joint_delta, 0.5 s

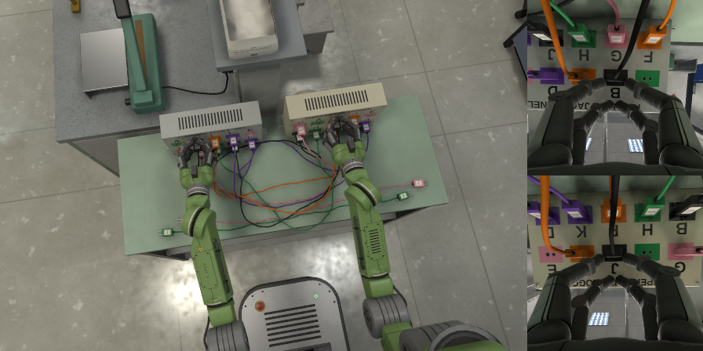R joints -1 -26 57 77 9 -45 -76, 663 -200 976, 93 -2 -36, 2 100 0, 24, tips 18 -21 146, 18 18 145, -18 7 147, -18 -9 147. L joints 5 -28 62 73 21 -45 -88, 662 224 976, 93 -2 -37, 2 100 0, 24, tips 19 20 146, 18 -20 146, -18 -8 146, -18 8 145. Torso joints 699. Base. Camera 280 91 2014, 25 -4 -97, -17 -99 0

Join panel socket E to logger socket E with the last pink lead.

R476444611522481225701513t500495501i500508502m500519500r500483500 L453434614524409252753512t500506501i500494501m500483501r500518501 B500500500
